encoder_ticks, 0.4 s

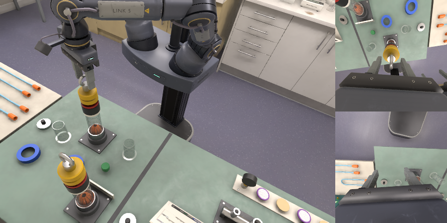R joints -26 27 -12 101 -16 59 8, 443 -130 242, 0 0 -100, -29 96 0, 74. L joints -5 47 35 62 -42 89 -147, 557 70 321, 0 0 -100, -9 -100 0, 54. Torso joints 572. Camera 824 531 762, -58 -34 -74, -61 78 12
1750,2357,1912,3199,1863,2717,2136,74,1994,2583,2445,2756,1573,3066,371,54,572

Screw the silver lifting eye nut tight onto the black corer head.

1750,2357,1912,3199,1863,2717,2136,74,1975,2575,2404,2755,1601,3056,572,55,572
